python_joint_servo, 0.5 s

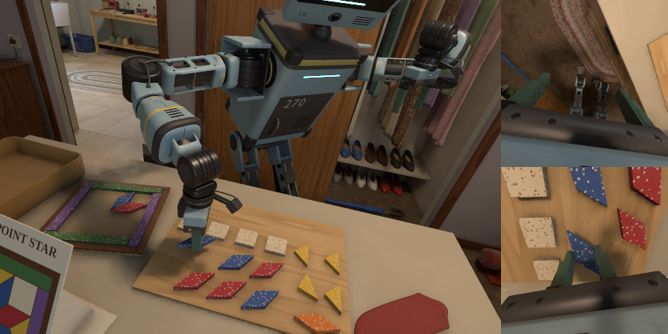R joints 115 87 -108 99 -93 72 -45, 401 -546 835, 0 0 -100, 84 -54 0, 33. L joints 122 36 -66 114 107 -113 83, 407 149 1112, 0 0 -100, 0 -100 0, 110. Torso joints 416. Base. Camera 859 -741 1362, -69 49 -53, 52 85 11
right.servo_j([2.012, 1.510, -1.883, 1.729, -1.626, 1.253, -0.778])
right.gripper.move(0.033)
left.servo_j([2.125, 0.621, -1.145, 1.993, 1.868, -1.969, 1.452])
left.gripper.move(0.110)
torso.move(0.416)
base.move(0.000, 0.000, 0.000)

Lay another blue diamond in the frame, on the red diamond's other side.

right.servo_j([2.098, 1.849, -1.924, 1.779, -1.654, 1.299, -0.616])
left.servo_j([2.123, 0.622, -1.146, 1.994, 1.866, -1.968, 1.452])
